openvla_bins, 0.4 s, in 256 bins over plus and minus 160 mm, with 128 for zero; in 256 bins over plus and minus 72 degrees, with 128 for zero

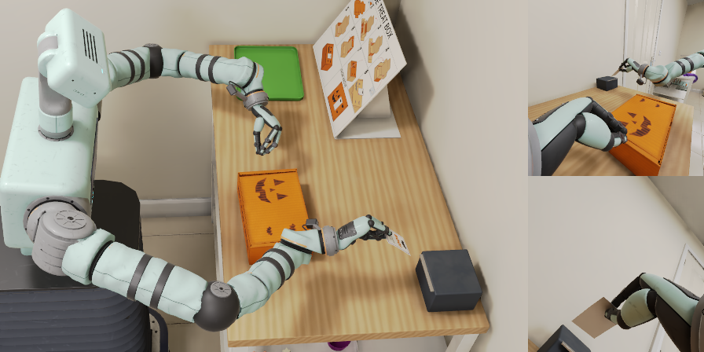R 268 127 1496, 87 25 42, 48 -62 -62, 0, tips 13 33 103, 14 42 105, 5 38 52. L -6 -63 1709, -27 96 2, -92 -27 28, 0, tips 12 -33 104, 18 -41 105, 4 -40 105. Base. Camera 2190, 6 -68 -73

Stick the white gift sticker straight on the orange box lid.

60 103 140 131 130 126 0 128 128 128 128 128 128 128 128 128 145 144 109 147 152 132 0 128 128 128 128 128 128 128 128 128 128 128 128
